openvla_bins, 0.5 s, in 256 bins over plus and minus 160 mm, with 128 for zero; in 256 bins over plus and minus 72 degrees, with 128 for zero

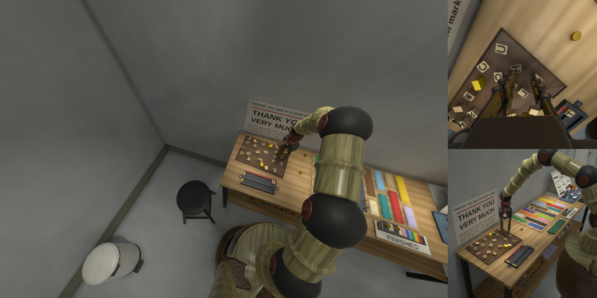R 402 45 1023, 0 54 84, 31 80 -52, 33. Base. Camera 956, 0 -54 -84

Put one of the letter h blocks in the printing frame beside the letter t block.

133 118 134 128 124 123 64 128 128 128
